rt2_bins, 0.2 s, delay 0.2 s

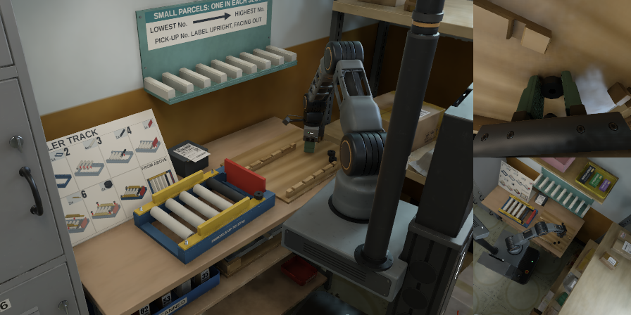R 414 -357 29, 0 0 -100, 45 -89 0, 28. Base. Camera -284 970 852, 54 -67 -51, -78 -63 1

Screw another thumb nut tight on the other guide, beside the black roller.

0 128 128 151 128 128 128 197 128 128 128
